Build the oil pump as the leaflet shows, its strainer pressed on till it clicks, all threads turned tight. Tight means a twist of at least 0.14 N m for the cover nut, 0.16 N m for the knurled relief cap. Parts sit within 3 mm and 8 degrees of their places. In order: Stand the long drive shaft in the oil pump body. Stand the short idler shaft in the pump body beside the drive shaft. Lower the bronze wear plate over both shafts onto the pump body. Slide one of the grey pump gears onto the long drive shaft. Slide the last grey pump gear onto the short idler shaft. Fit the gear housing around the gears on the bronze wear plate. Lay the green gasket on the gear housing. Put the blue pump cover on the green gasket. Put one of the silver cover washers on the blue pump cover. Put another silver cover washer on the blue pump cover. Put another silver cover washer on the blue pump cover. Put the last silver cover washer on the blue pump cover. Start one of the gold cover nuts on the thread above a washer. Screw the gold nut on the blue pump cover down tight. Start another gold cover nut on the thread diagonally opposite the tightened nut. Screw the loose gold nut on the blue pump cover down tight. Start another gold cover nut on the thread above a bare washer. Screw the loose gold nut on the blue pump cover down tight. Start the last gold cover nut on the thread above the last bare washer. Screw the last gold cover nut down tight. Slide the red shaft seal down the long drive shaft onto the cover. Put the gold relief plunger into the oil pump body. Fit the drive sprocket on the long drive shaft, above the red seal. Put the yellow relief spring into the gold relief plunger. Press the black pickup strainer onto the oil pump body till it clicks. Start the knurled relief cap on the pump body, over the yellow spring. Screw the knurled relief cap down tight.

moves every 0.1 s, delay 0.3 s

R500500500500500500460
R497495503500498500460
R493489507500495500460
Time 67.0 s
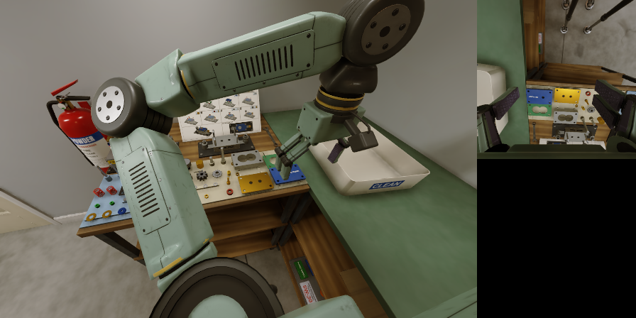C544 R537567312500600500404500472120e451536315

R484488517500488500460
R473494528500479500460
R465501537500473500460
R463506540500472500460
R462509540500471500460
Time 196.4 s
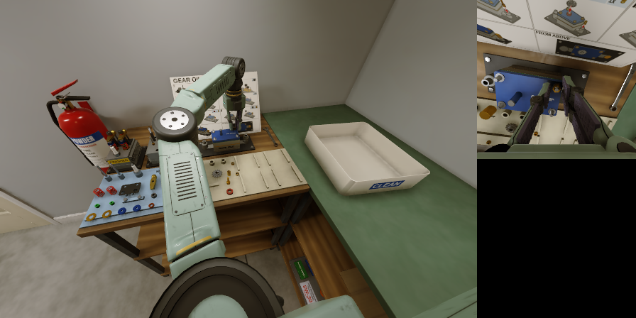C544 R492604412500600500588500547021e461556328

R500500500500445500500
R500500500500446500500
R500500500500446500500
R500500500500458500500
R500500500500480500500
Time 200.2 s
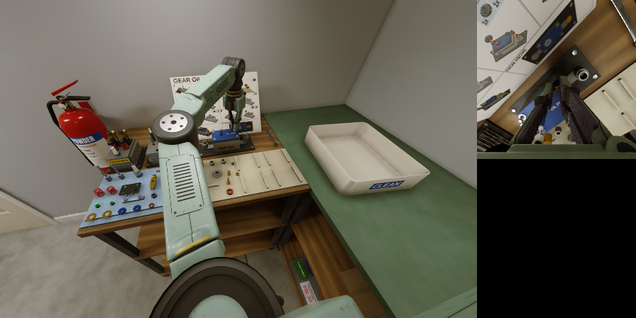C544 R492604412500600500580500440011e461558328

R500500499499553500500
R500500499499555500500
R500500499499555500500
R500500499499554500500
R500500499499554500500
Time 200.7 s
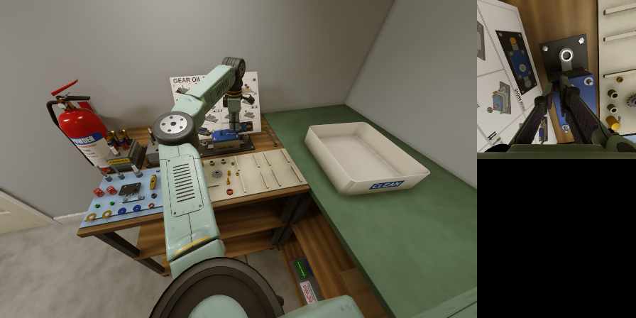C544 R492604412500600500492500400011e461559329

R500500499499554500500
R500500500499553500500
R500500500499554500500
R500500500500542500500
R499500500500520500500
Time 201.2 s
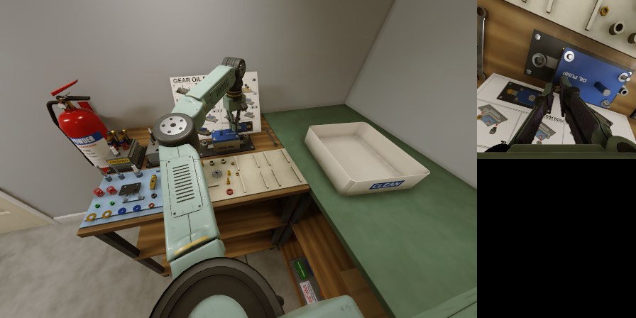C544 R493604412500600500411500454011e460560329

hold
hold
hold
hold
R500500500500500500510
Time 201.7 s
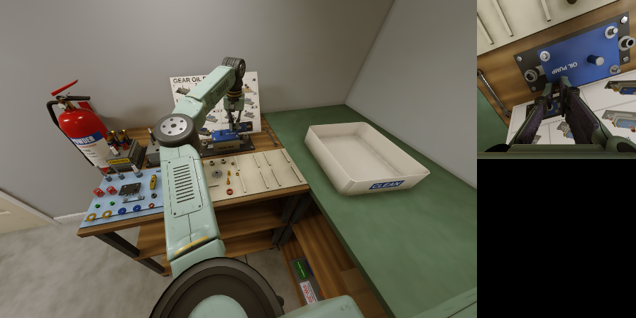C544 R493604412500600500401500511011e461560329

hold
hold
hold
R500500500500488500500
R500500500500468500500
R500500500500454500500
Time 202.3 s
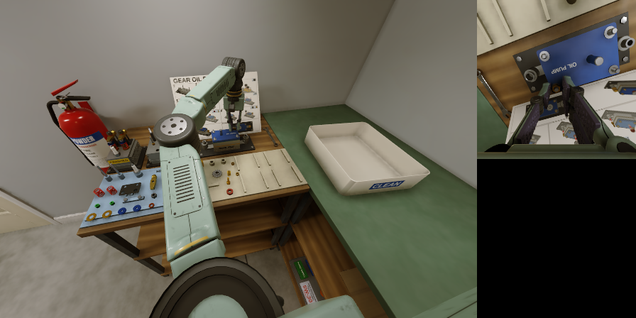C544 R492604412500600500401500511021e461560329

R500499500500450500500
R500499500500449500500
R500500500500448500500
R500501500500448500500
R500500500500448500500
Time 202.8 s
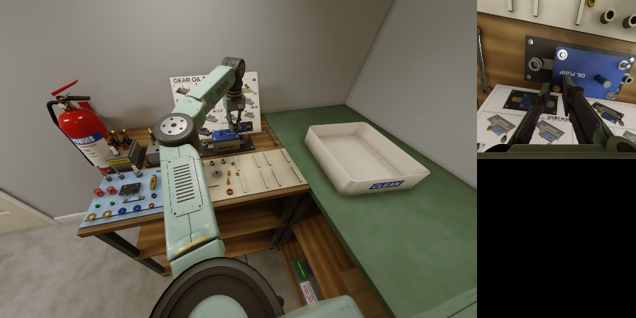C544 R492604412500600500411500454021e461560329

R500500500500449500500
R500500500500449500500
R500500500500448500500
R500500500500449500500
R500500500500450500500
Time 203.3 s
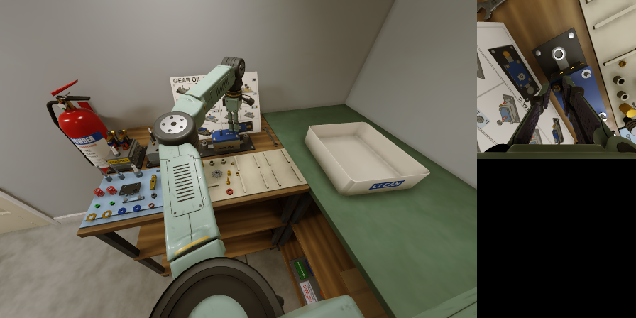C544 R492604412500600500477500403021e461559329

R500500500500449501500
R500500500500448501500
R500500500500449500500
R500500500500449500500
R500500500500449500500
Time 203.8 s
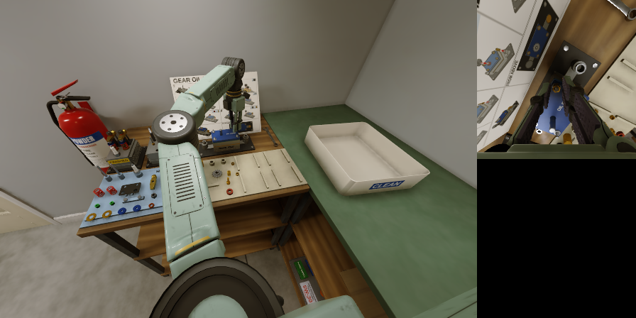C544 R492604412500600500573500431021e461558328

R500500500500448500500
R500500500500450500500
R500500500500449500500e499501499
R500500500500449500500
R500500500500460500500
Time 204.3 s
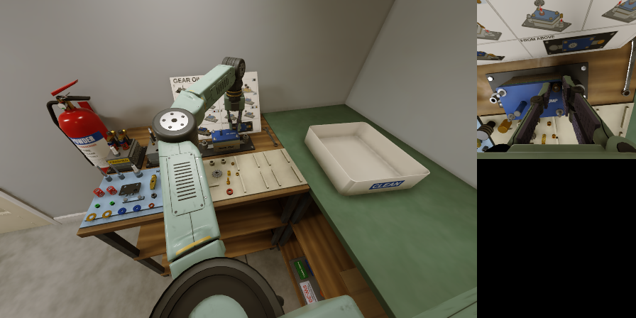C544 R492604412500600500598500519021e461556328

R500500500500480500500
hold
hold
R500500500500500500486
hold
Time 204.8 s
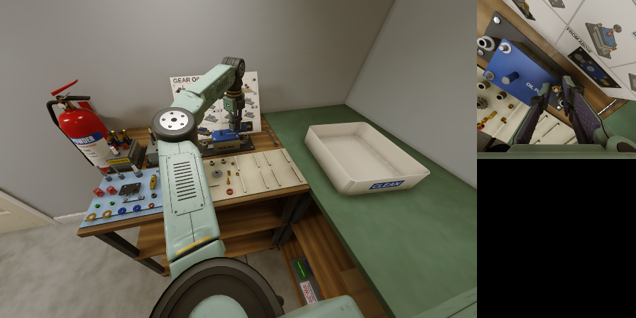C544 R493604412500600500559500580021e461556328

hold
hold
R500499500
hold
hold
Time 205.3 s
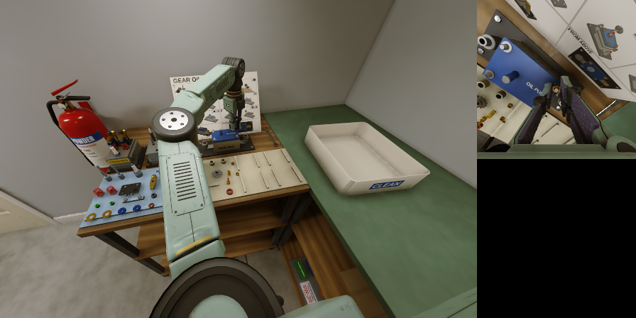C544 R492604412500600500559500581013e461556328

hold
hold
hold
R500499500500504500500
R500499500500521500500
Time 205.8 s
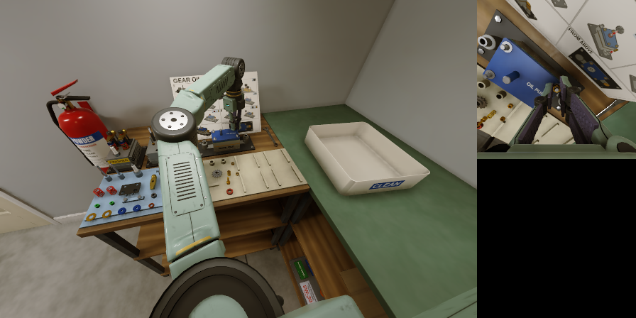C544 R492604412500600500559500581011e461556328

R500499500500539500500
R501499500500547500500
R501499500500549500500
R501499500500550500500
R501499500500550500500
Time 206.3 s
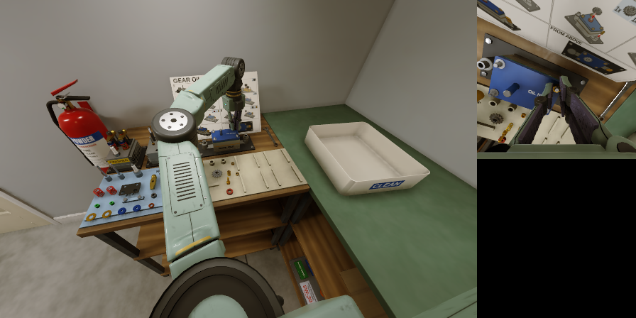C544 R492604412500600500585500552011e461556328

R501499500500550500500
R501500500500550500500
R501500500500551500500
R500500500500551500500
R500500500500550500500
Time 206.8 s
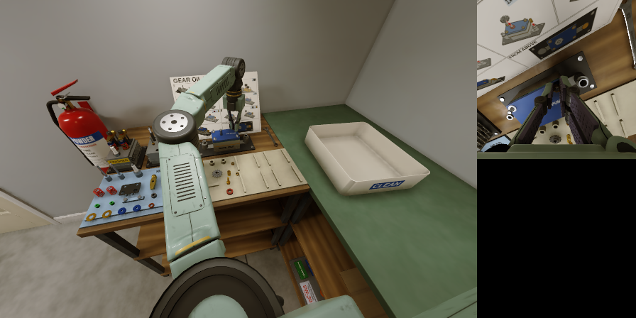C544 R492604412500600500594500465011e461558328

R500500499500550500500
R501500499500550500500
R500500499500550500500
R500500499500550500500
R500500499500551500500
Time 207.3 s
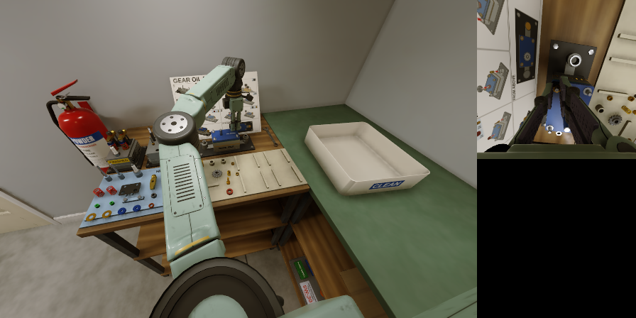C544 R492604412500600500527500404011e461559329

R500500499500550499500
R500500499500547499500
R500500499500530500500
R500500500500511500500
hold
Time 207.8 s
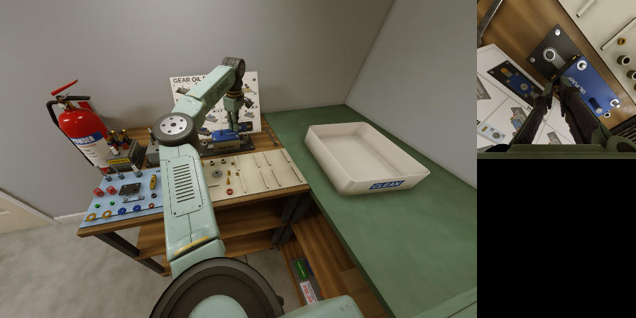C544 R492604412500600500448500415011e461560329

hold
R500500499500501500510
R500500499500501500508
hold
hold
